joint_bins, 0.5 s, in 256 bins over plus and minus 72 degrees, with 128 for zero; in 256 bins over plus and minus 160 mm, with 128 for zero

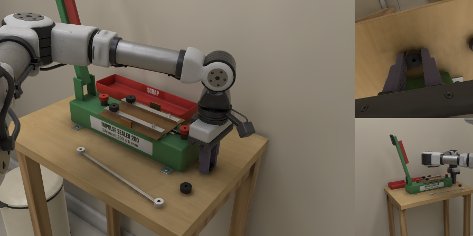R joints -38 90 96 112 92 84 26, 682 -137 16, 1 0 -100, -99 16 -1, 23. Torso joints 597. Base. Camera 76 -327 487, 79 36 -49, 43 -90 5

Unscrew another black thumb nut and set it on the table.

128 129 127 128 127 129 130 84 128 128 128 128
